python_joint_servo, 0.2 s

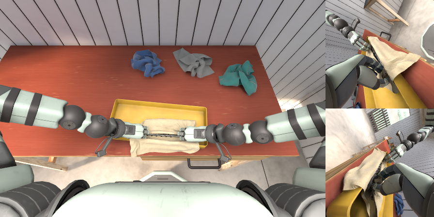R joints 102 51 23 134 -15 11 -143, 317 -96 893, 31 20 -93, -3 98 21, 11, tips 13 30 104, 17 54 105, 3 53 105, -11 49 102. L joints 107 47 33 137 7 19 -128, 323 102 901, 28 0 -96, 4 100 1, 26, tips 13 -20 104, 18 -59 105, 3 -59 105, -11 -59 102. Torso joints 801. Base. Head 0 62. Camera 118 0 1515, 47 0 -88, 0 -100 0
right.servo_j([1.776, 0.895, 0.399, 2.347, -0.262, 0.198, -2.489])
right.gripper.move(0.011)
right.move_thumb(0.013, 0.030, 0.104)
right.move_index(0.017, 0.054, 0.105)
right.move_middle(0.003, 0.053, 0.105)
right.move_ring(-0.011, 0.049, 0.102)
left.servo_j([1.863, 0.822, 0.573, 2.392, 0.114, 0.333, -2.227])
left.gripper.move(0.026)
left.move_thumb(0.013, -0.020, 0.104)
left.move_index(0.018, -0.059, 0.105)
left.move_middle(0.003, -0.059, 0.105)
left.move_ring(-0.011, -0.059, 0.102)
torso.move(0.801)
base.move(0.000, 0.000, 0.000)
head.move(0.001, 1.082)

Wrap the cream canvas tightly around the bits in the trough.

right.servo_j([1.806, 0.905, 0.391, 2.368, -0.248, 0.201, -2.478])
right.gripper.move(0.012)
right.move_thumb(0.013, 0.029, 0.104)
right.move_middle(0.003, 0.053, 0.104)
left.servo_j([1.888, 0.828, 0.571, 2.408, 0.127, 0.330, -2.212])
left.move_thumb(0.012, -0.019, 0.105)
head.move(0.004, 1.080)
